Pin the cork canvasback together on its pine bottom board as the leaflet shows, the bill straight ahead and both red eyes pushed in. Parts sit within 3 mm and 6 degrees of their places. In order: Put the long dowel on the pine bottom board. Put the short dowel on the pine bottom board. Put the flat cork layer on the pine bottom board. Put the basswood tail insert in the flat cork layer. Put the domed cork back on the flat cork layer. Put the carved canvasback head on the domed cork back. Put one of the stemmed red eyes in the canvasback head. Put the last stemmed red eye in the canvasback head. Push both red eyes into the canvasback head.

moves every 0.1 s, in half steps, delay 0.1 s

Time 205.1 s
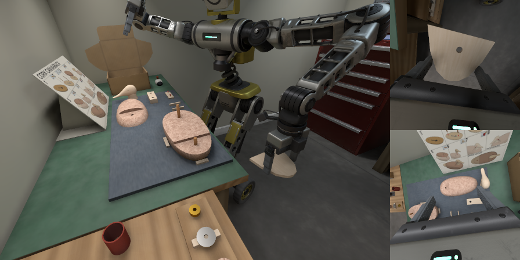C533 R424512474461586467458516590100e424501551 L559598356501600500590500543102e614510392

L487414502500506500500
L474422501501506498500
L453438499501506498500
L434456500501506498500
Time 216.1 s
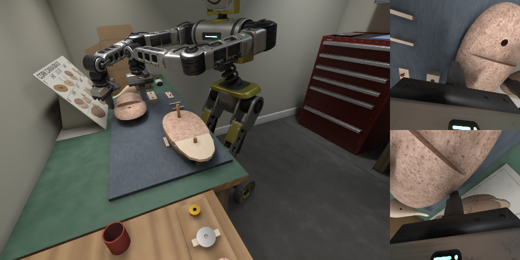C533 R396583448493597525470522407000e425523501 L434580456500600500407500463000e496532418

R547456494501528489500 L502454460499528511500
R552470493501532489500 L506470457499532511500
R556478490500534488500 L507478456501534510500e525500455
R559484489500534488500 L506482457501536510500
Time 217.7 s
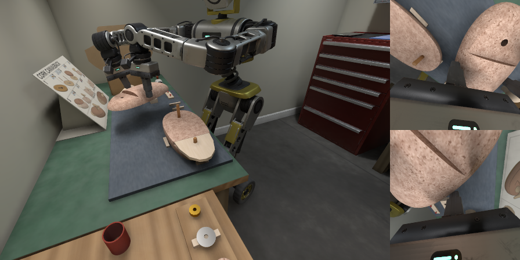C533 R426568447518597518404521480000e422518509 L451565418500600500422500563000e516526390

R567482466491538492500 L495492493509542508500e514490487
R566482464488538493500 L497492494509542505500e513484489
R565482461488538493500 L497492496509542505500e509486491
R564484460490538494500 L498494499510540506500
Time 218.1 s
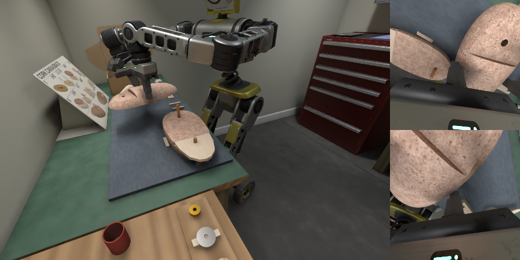C533 R437567445522597512403521507000e422517510 L453563410501600500443500582000e520523387

R560484458489540496500 L499496502510540506500
R559486455489540496500 L499496502510542503500
R558486454486540497500 L500498504510542503500
R556488453488540498500 L502500505510542503500
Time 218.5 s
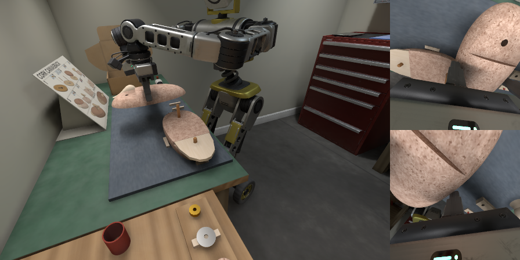C533 R448566441524597506408521534000e422517509 L455562403501600500468500595000e523522385

R552488451488540498500e506502481 L503502506511542501500
R552488449487540499500e507504479 L505502507510540499500
R547488449487542499500 L507502508510540499500
R545490448487542499500 L509502509510542499500
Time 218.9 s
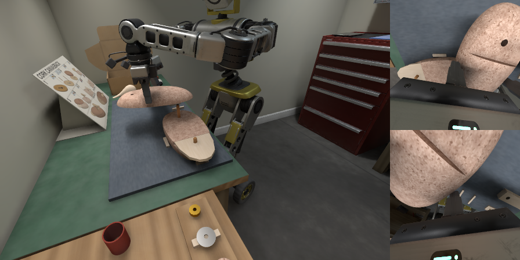C533 R460565436525597498421521558000e424517504 L456562398501600500495500600000e525522384

R542490446488540500500 L510504510510540499500
R540490445488540500500 L513504510510540499500
R539490444487542502500 L514504508509540496500
R535492442489542503500 L516506509509540496500
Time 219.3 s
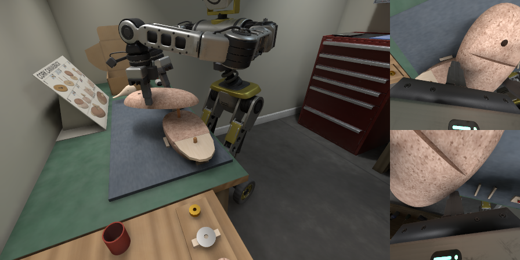C533 R472565429524597491440522577000e427516498 L457562394500600500523500597000e527522383

R532492442489542503500 L517506510507540495500
R529492440491544504500 L522506510508538493500
R526492441490542506500 L523504508508538493500
R523492439490542506500 L526504507508538493500
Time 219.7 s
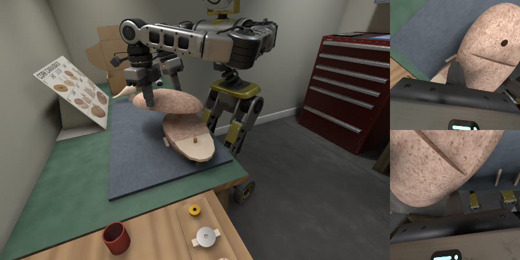C533 R483565421520597485463522590000e433514488 L459562391501600500549500587000e529522381

R520492440492544507500 L527506508507538492500
R517494441492544507500 L530506508507538492500
R514494439492544507500 L534506505507538492500
R511494440493544508500 L534506505505538491500e518494489
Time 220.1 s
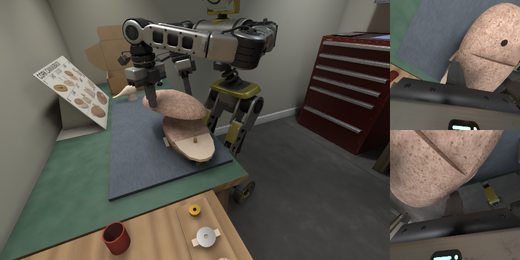C533 R493566412515597480490522597000e442512479 L462562390500600500571500571000e532522380

R506494439493542508500 L537508504506536490500
R502496444493540508500 L537506503504534489500e520490493
R497496448495538509500 L537506503503532490500e521490491
R490496456494532510500 L535508503503526490500
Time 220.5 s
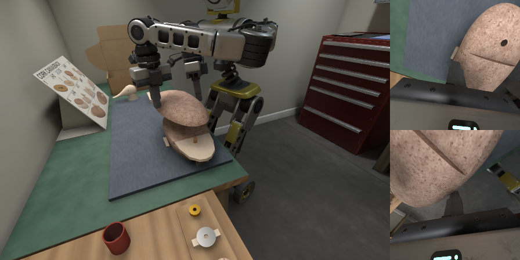C533 R501566402510597477515522596000e452511471 L466562389501600499587500550000e536519378

R483500465494526510500 L533512502504518489500
R474506476497518510500 L529516502504510489500
R468508484497512510500 L524520502
R466504488 L521516503501502489500
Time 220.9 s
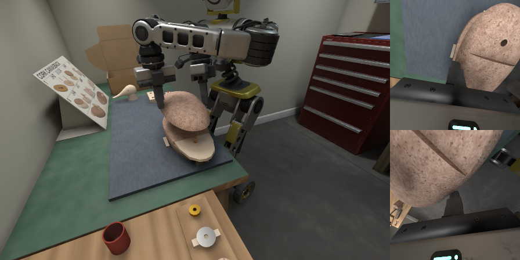C533 R505567398507597476527522594000e456511468 L468564389500600500592500540000e538520377

hold
L523508504
hold
hold
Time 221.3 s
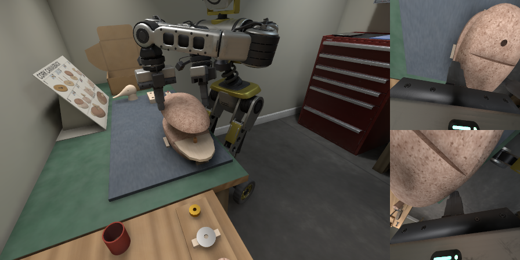C533 R505568397507597475527522594000e457511468 L468564389500600500592500539000e538520377

L521510503502500488500
R463494493499506506500 L522512506504500484500
R464494494502506505500 L522514506507498483500
R462496495502506505500 L521514503506498485500
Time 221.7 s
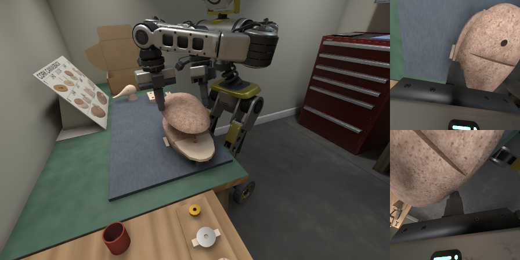C533 R505567398509597477527520594000e456512468 L468565389503600502592497539000e537521378

R463500493 L523514504503498486500
R463504493 L521512503
hold
hold
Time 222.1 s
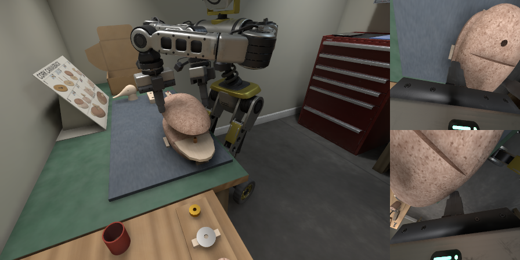C533 R505568398511597477527519594000e456513468 L468567389504600502591495540000e536521378

hold
R464502491 L522510506
R462506490 L522514506
R462508490 L521516503503500490500
R462508490 L521516503
